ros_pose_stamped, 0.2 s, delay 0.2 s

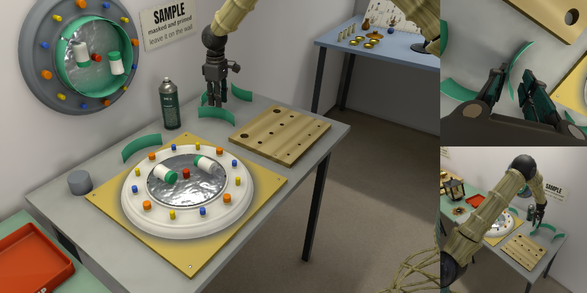R 710 -640 69, -1 1 -100, 37 93 0, 30. Base. Camera 577 494 691, 9 -80 -59, -100 -9 -3
pose: {position: {x: 0.7098, y: -0.6401, z: 0.0694}, orientation: {x: -0.190, y: -0.982, z: -0.003, w: 0.008}}
gripper: {position: 0.0305}
base: {forward: 0.0000, left: 0.0000, turn_left: 0.000}

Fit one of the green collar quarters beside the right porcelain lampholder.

pose: {position: {x: 0.7084, y: -0.6515, z: 0.0593}, orientation: {x: -0.185, y: -0.983, z: 0.000, w: 0.004}}
